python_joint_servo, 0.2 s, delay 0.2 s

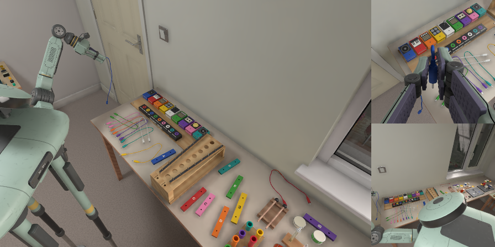R joints -33 97 42 61 71 101 38, 823 -76 426, 13 -73 -67, -98 -17 0, 11. Torso joints 574. Base. Camera -392 -653 1108, 71 5 -70, 7 -100 -1
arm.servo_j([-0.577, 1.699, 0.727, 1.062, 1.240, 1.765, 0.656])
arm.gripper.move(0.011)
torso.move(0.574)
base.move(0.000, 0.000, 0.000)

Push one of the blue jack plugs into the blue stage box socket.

arm.servo_j([-0.670, 1.468, 0.852, 1.509, 1.417, 1.501, 0.354])
arm.gripper.move(0.008)
torso.move(0.572)
